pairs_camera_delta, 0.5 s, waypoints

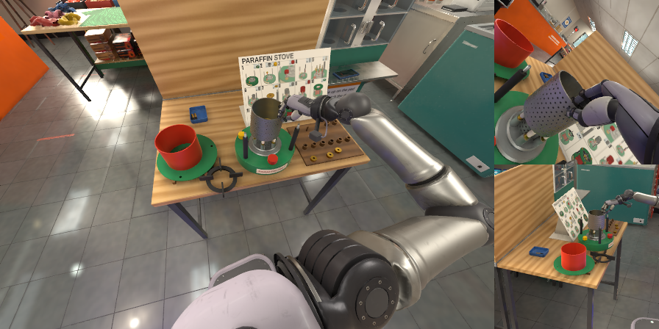R 114 -148 531, -31 26 91, -63 -78 1, 0, tips 12 37 103, 20 44 105, 6 46 105, -9 36 47. Base. Head -22 55. Camera 561, 0 -57 -82

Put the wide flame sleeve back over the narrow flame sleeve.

position x=+5 y=+19 z=+36 rotation rx=-0.4 ry=+0.6 rz=-0.4 grip=+1 thumb thumb_x=+12 thumb_y=+43 thumb_z=-36 index index_x=-7 index_y=-25 index_z=-17 middle middle_x=-3 middle_y=-26 middle_z=-20 ring ring_x=+0 ring_y=+0 ring_z=+0 | base forward=+0 left=+0 turn_left=+0.0 | head pan=+0.1 tilt=+0.0
